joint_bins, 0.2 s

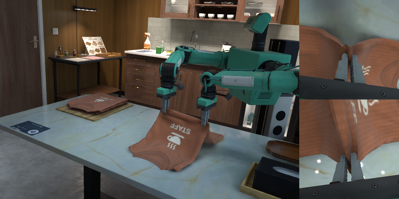R joints 96 -11 -101 55 -78 84 -65, 635 173 913, 0 0 -100, 76 65 0, 8. L joints 109 67 -112 119 94 -82 2, 490 342 910, 0 0 -100, 76 65 0, 7. Torso joints 559. Base. Camera 990 1397 1338, -21 -94 -28, -98 20 6

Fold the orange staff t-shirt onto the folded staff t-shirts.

137 128 130 128 135 133 127 11 139 128 131 128 138 119 127 14 128 128 128 128
